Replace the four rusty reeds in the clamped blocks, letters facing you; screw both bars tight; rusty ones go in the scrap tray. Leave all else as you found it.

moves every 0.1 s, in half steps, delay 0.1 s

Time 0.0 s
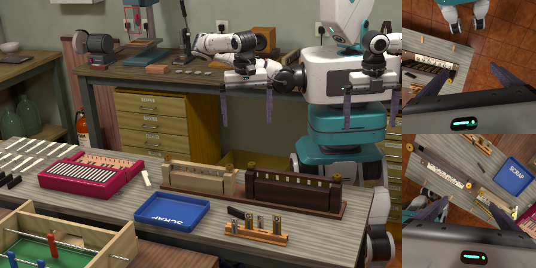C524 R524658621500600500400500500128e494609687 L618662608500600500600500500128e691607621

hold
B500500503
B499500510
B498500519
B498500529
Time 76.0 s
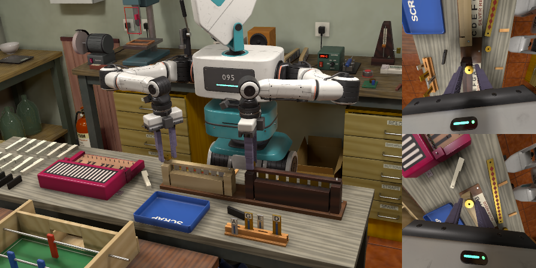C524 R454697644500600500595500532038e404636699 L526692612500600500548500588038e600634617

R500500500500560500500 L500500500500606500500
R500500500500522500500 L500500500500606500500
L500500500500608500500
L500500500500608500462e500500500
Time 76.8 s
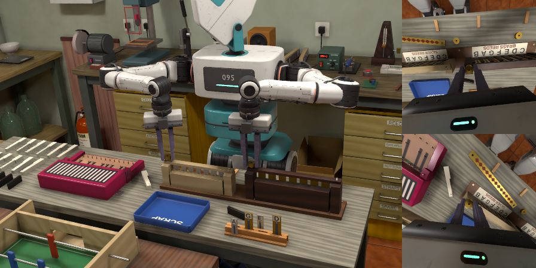C524 R454697644500600500600500505024e404635699 L526692612500600500591500459024e600637617

L500500500500502500500
hold
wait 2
R500500500500454500500 L500500500500454500500
R500500500500410500500 L500500500500410500500
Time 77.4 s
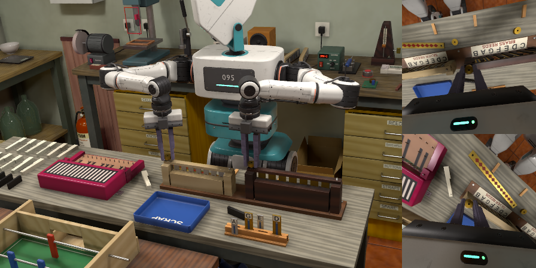C524 R454697644500600500600500510024e404636699 L526692612500600500592500462024e600636617

R500498500500396500500e500500500 L500500500500394500500
R500498500500394500500 L500500500500394502500
R500498500500394500500 L500500500500394502500e505488503
R498500500500394500500 L500500500500392502500
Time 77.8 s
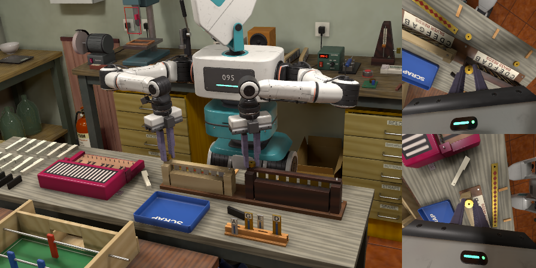C524 R455697644500600500563500578024e404637699 L526692612500600500592500540024e600635617

R498500500500392500500 L500500500500392502500
R498498499500394500500 L500500500500392502500
R498498499500394500500 L500500500500392500500e505488503
R498498499500394500500 L500500500500394500500
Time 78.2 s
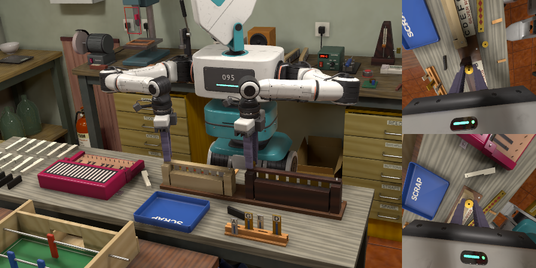C524 R455697644500600500486500599024e403639699 L526692612500600500533500594024e600633617

R498498499500394500500 L500500500500394502500
R500498498500394500500 L500500500500392502500
R500496498500394500500e500498500 L500500500500392500500
R500496498500394500500 L500500500500392500500e499486502
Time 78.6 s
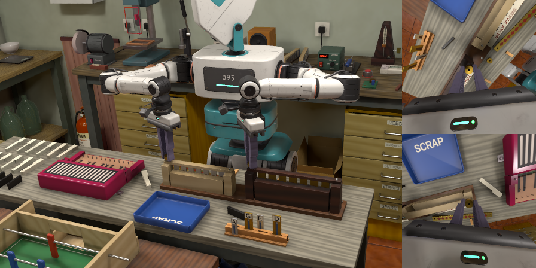C524 R455697644500600500418500558024e404640699 L526692612500600500453500589024e601631618

R500496498500394500500 L500500500500392500500
R500494498498394500500 L500500500500394500500
R500496498498394500500 L500500500500394502500
R500498500500400500500 L500498500500392502500e501486504
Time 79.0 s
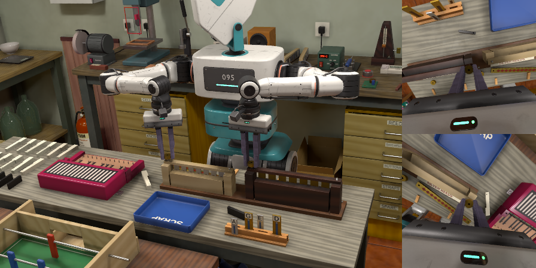C524 R454696644500600500402500481024e404641698 L526692612500600500404500527024e601629618

R500500500502438500500 L500498500500392500500
R500500502500478500500 L500498500500394500500
L500496500500394502500
R500500500 L500496500500392502500
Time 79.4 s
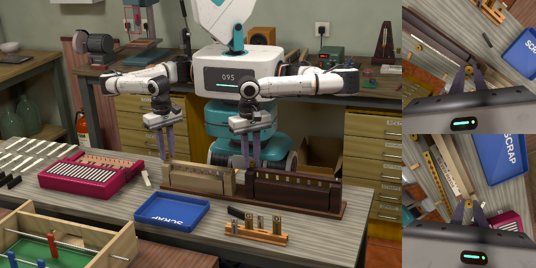C524 R454696644500600500416500445024e404641698 L526692612500600500415500448024e601627619

L500496500500392500500e501482506
L500494500500400500500
L500494500500438500500
L500494500500478500500
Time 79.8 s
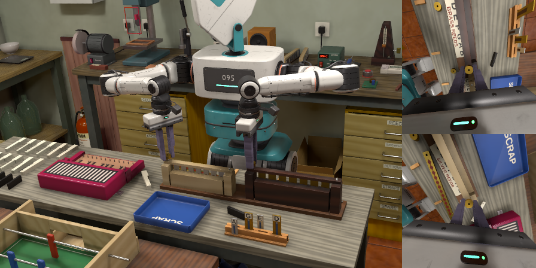C524 R454696644500600500416500446024e404641698 L526692612500600500474500404024e601624619

hold
hold
R500486502500508500500 L500486502500508500500
R501470506500516500500 L505472505500518500500
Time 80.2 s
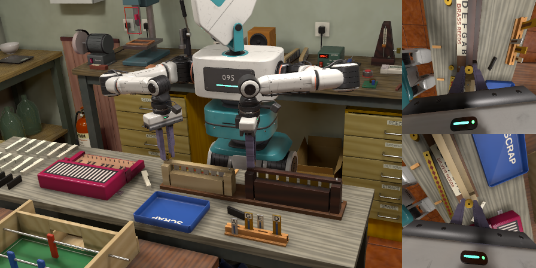C524 R454695644500600500416500446024e404641698 L526691612500600500477500403024e601624620

R507468527500532500500 L518470522500536500500
R513476550502550500500 L533476541500552500500
R516492570500562500500e482486534 L550490559500564500500
R515512581502568500500e476494543 L562504565500572500500
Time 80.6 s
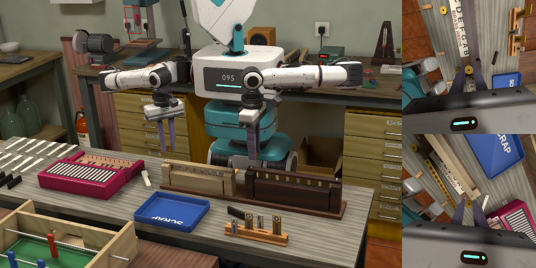C524 R456689652500600499404500474024e401638703 L531685618499600500448500415024e608624622

R499542568502574500500e477510545 L565530545500578498500
R481568548502576500500 L563556519501580498500
R469584531502574500500 L559574497501578498500
R464590522502570500500 L555580482500576498500
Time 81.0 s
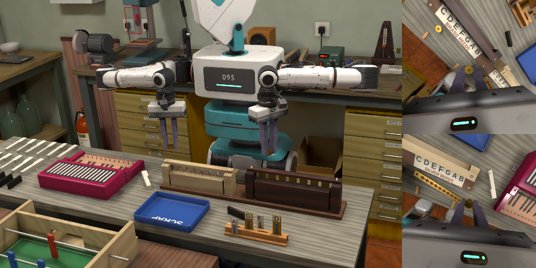C524 R455701665500600500404500529024e396643713 L545693626500600500409500459024e622633628

R467588517500562500500 L554584476500574500500
R472582511500550500500 L554584476500572500500
R485562506500528500500 L546578480498564500500e537524532
R495538503 L535570483498552500500
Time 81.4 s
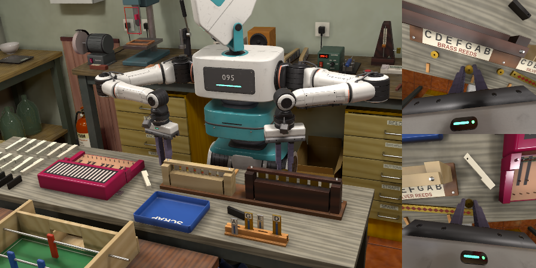C524 R448719668500600501425500566024e394651720 L557712622500600501401500513024e632641635

R500518500 L520552489498530500500
L508536498
R500500500500500500500 L500518500
hold
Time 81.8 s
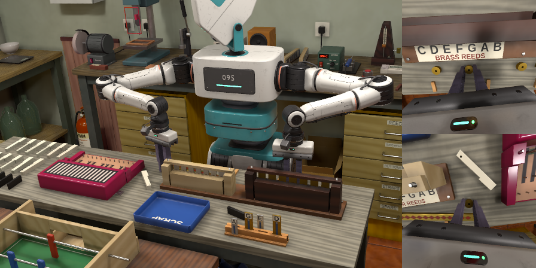C524 R448723669500600500426500567024e394652721 L561723620500600500405499531024e634644636

hold
hold
R500500500500500500517 L500500502500500500517
hold
L500500500
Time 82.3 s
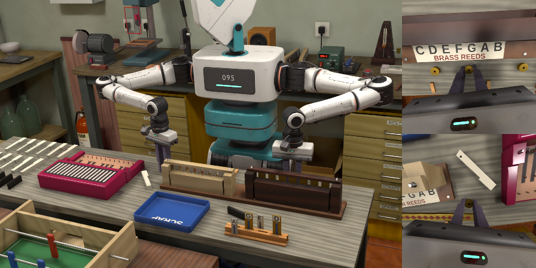C524 R448723669500600500426500567024e394652721 L561723620500600500405500531024e634644636

hold
hold
hold
R500492500 L500492500
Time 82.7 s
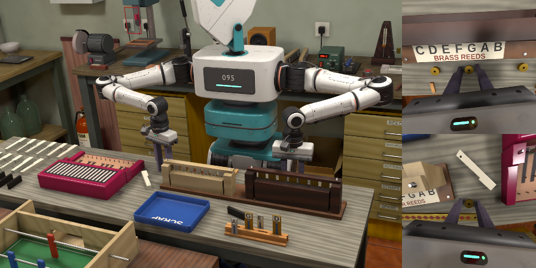C524 R448723669500600500426500567041e394652721 L561723620500600500405500531041e634644636

R500476500 L500476500
R506464499500504500500 L504448499500514500500
R515458494500510500500 L507420496500540498500
R530454486500520500500e511472462 L509404496500562498500
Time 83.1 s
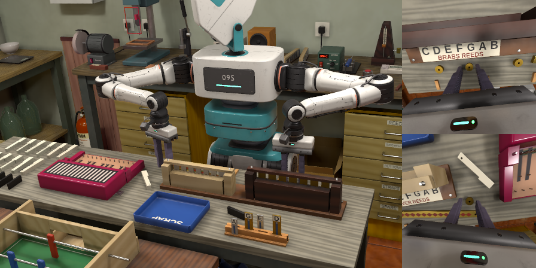C524 R449716668500600500428500570041e394649719 L561712620500600500410500544041e635641637

R549448475500534500500e520472439 L513398495502576500500
R564444469500542500500e530472424 L514402488502582500500e503484503
R572442467500546500500 L507410480500586498500e492478494
R572442467500548500500 L496430462500588498500e479472483
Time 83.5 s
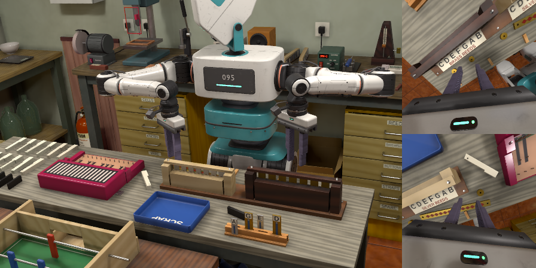C524 R463704662500600500452500588041e400642704 L564690617500600500452500588041e635637638

R572442467500550500500 L481458435500586498500
R568444460500552500500 L472486423501580498500
R563450449500552498500 L471502427500572500500
R547464434500552498500 L480520445498564500500
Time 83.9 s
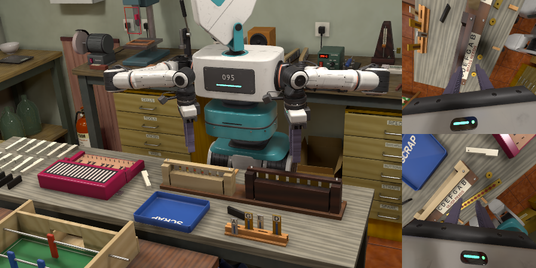C524 R478691653500600501489499599041e412634688 L559685602500600501511499599041e626633631

R524482417500552498500 L490546470498556500500
R509498413500548500500 L495558489500540500500
R501508425498540500500 L497550497500520500500
R499524449496534501500 L500530500498506500460
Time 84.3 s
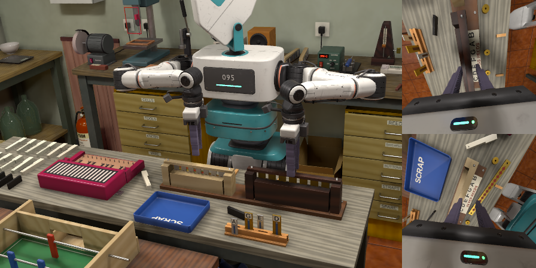C524 R481690635500600501525499597041e422632680 L557695598500600501541499591041e625637629

R498548476498530499500 L500512502
R498556492498522499500
R498546499498510500500
R500528500498502500460
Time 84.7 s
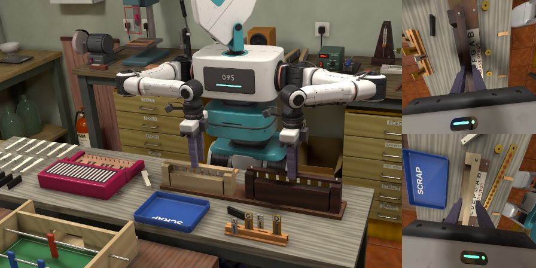C524 R481700632500600500541500591041e422637679 L557697598500600500541500591019e625637629

R500512500500500500500
hold
hold
hold
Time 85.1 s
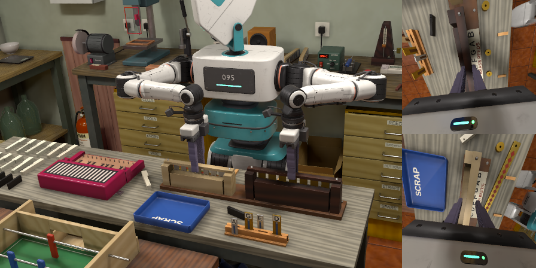C524 R481701632500600500541500591021e422638679 L557697598500600500541500591019e625637629

hold
hold
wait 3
R500488500 L500490500
R500478500 L500478500
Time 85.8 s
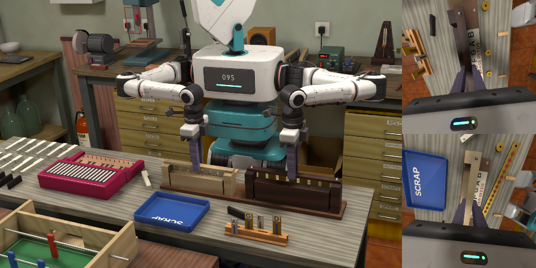C524 R481701632500600500541500591020e422637679 L557696598500600500541500591019e625637629

R500468502 L500468500
R503462505 L503462505e501482504
R512462524 L513460528
R523466548e494474510 L524466552
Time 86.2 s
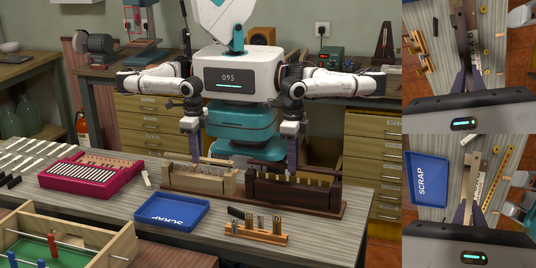C524 R482693635500600500541500591020e422634679 L558688601500600500541500591019e626634631

R533476572 L533480574
R541492587 L541494589
R544500592 L543504594
R544506590 L539512589
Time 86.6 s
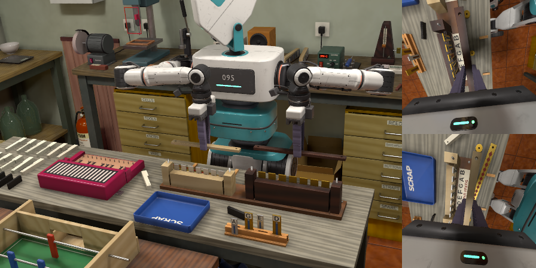C524 R491690652500600500541501591020e422630681 L567686619500600499541501591019e637637640

R540524576 L530538567
R534548559 L519568543
R524574531 L510590522
R517592508 L502600508
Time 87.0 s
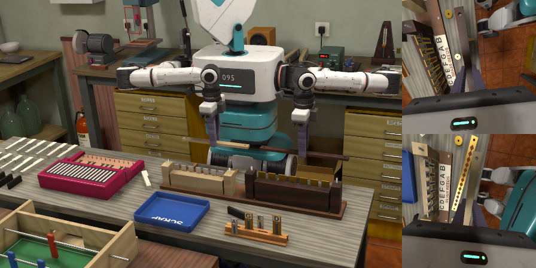C524 R498700665500600500541500591020e424633678 L571699630500600500541500591019e643643648

R512598497 L498602500
R509594496 L500596498
R507570496 L500572500
R503544497 L500546500
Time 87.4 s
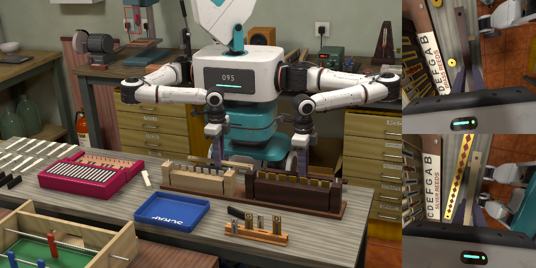C524 R500720665500600501541499591020e426644676 L571720630500600501541499591019e644646649

R500522500 L500522500
hold
hold
hold
L500500500500500500517
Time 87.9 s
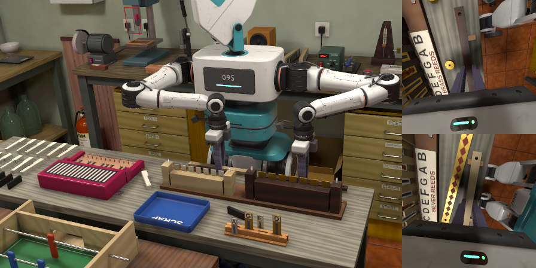C524 R500723665500600500541500591020e426646675 L571723630500600500541500591019e644646649

hold
hold
hold
L500496500
L500482500
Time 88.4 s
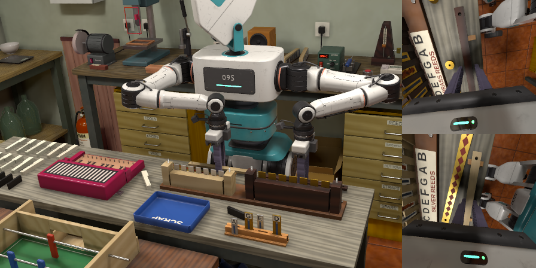C524 R500723665500600500541500591020e426646675 L571723630500600500541500591036e644646649

L498464500500500500488
L494436501
L487410505
L482398509e484474479
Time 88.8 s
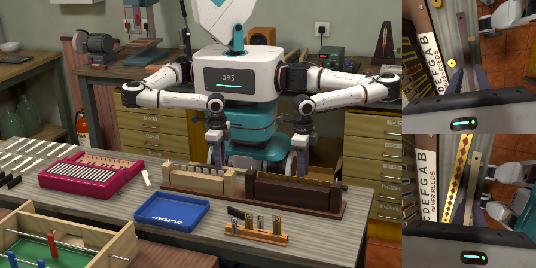C524 R500722665500600500541500591020e426646675 L570711630500600500541500591036e643644648

L479398507e478464472
L477404498
L471416483
L463446454
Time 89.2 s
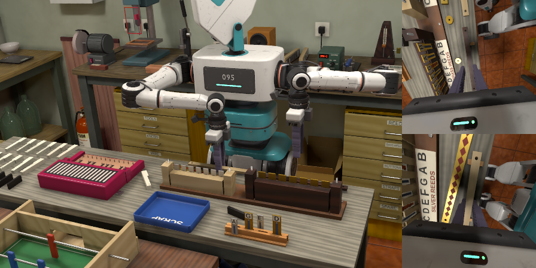C524 R500722665500600500541500591020e426646675 L565689630500600500541500591024e637637641

L456476427
L452494411
L451500407
L456510416
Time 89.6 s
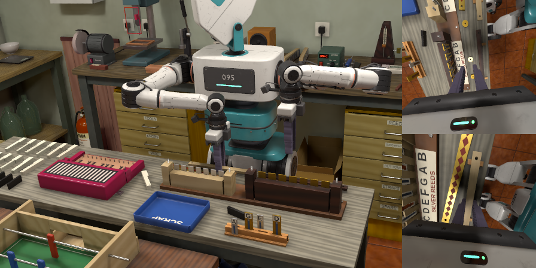C524 R500722665500600500541500591020e426646675 L556684614500600501541499591024e625633630

L464522433e460494473
L479548460
L491566482
L499562494
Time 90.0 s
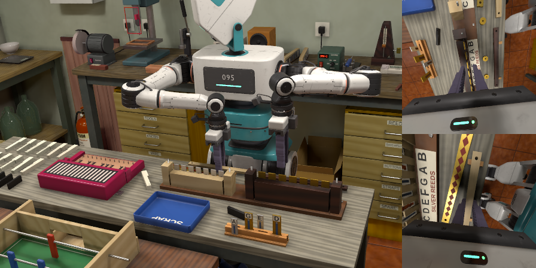C524 R500723665500600500541500591020e426646675 L549692602500600501541499591024e620635626

L500544500
L500524502
hold
hold
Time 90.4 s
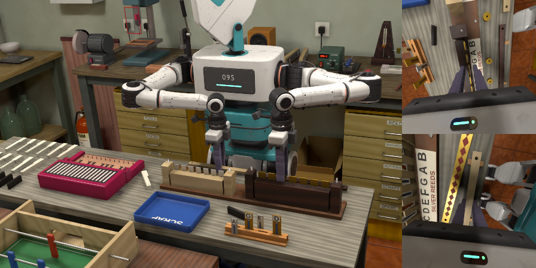C524 R500722665500600500541500591020e426646675 L549700602500600500541500591024e620637626

L500498500500500500476
hold
hold
hold
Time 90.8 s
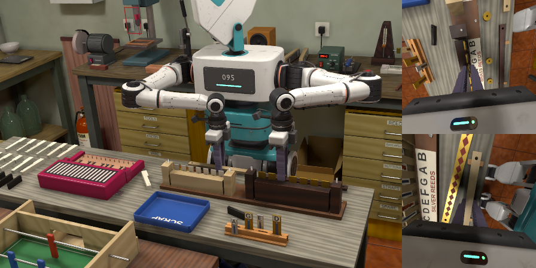C524 R500722665500600500541500591020e426646675 L549700602500600500541500591003e620637626

hold
L500500500
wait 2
L500484500
L500464500
R500500500 L500444500
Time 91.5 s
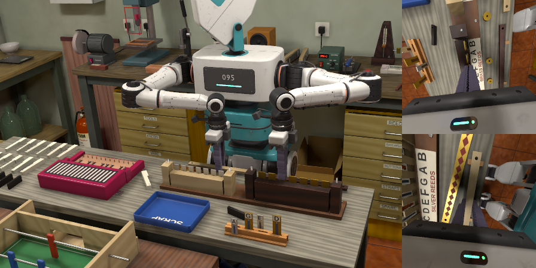C524 R500723665500600500541500591020e426646675 L549697602500600500541500591002e620636626

L500432500
L500424498496500501500
L498422499495500503500e497468505
L486428495493500504500e490466502
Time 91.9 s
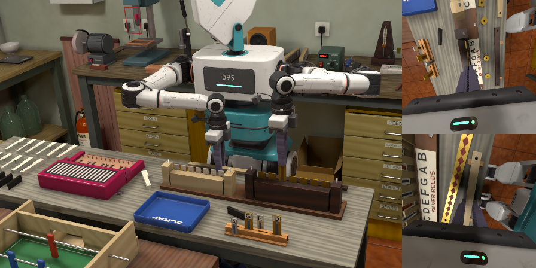C524 R500723665500600500541500591020e426646675 L549682601499600498541502591002e619630626

Re500496498 L471440491489500505500
L445466485487500505500
L419488482487502505500
L401498478487502505500
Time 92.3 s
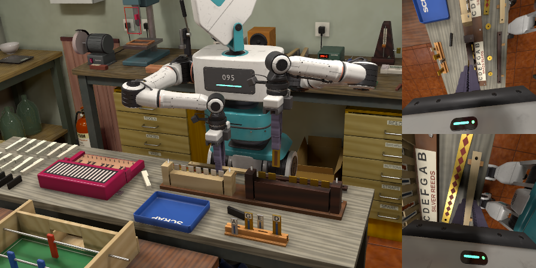C524 R500723665500600500541500591020e427645675 L540671599496599490541511591002e611625623

L395500475485500508500
L393500476485500508500
L391498476484500508500
L391498476484502508500
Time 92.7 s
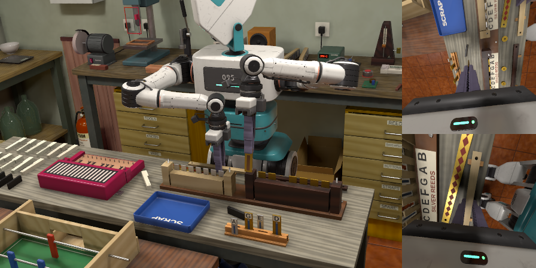C524 R500723665500600500541500591020e427645675 L517671594491598480540521589002e593622618

L393498476485502508500
L392498474485500508500e415488499
L392500474484500510500
L395506475484502510500
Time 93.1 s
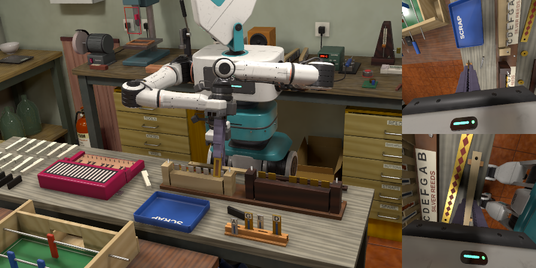C524 R500723665500600500541500591020e427645675 L493671588487594470539533586002e574620617

L401520478485502508500
L427552482489500505500
L458582488493500504500
L482600494
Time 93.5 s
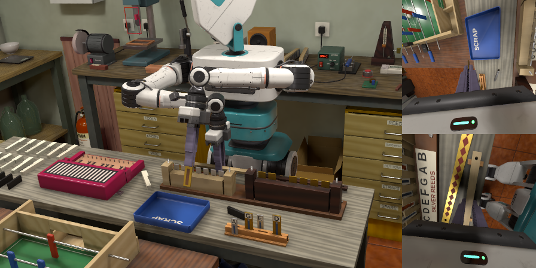C524 R500723665500600500541500591020e426645675 L474679584483591461538542582002e561625618

L496600499
L502576500
L502548500
L500522500
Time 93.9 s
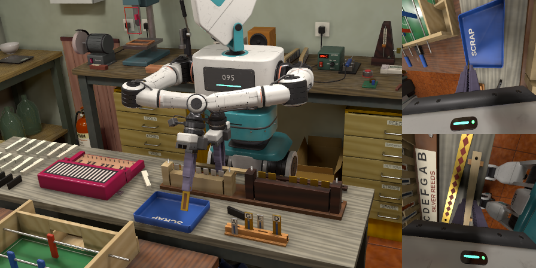C524 R500723665500600500541500591020e426645675 L473698584482590461538543582002e561633616

L500506500
hold
hold
R500500500500500500517 L500510502
